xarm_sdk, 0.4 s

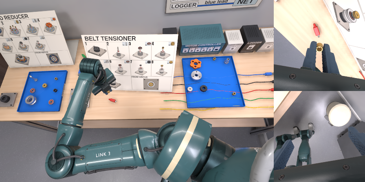R 388 -354 256, 0 0 -100, 0 -100 0, 110. L 126 579 123, 1 -1 -100, 95 -32 1, 13. Base. Camera -14 255 790, 28 28 -92, 52 -85 -10
right.set_servo_cartesian([387.8, -354.4, 255.7, -180.0, 0.0, 0.0])
right.set_gripper_position(850)
left.set_servo_cartesian([125.9, 578.7, 123.2, 179.5, 0.6, 71.1])
left.set_gripper_position(100)
base.move(0.0, 0.0, 0.0)

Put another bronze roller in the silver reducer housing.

right.set_servo_cartesian([387.9, -354.3, 256.2, -180.0, 0.0, 0.0])
left.set_servo_cartesian([56.9, 672.6, 93.5, 179.8, -0.1, 71.1])
left.set_gripper_position(65)
base.move(-0.1, 0.0, 0.0)
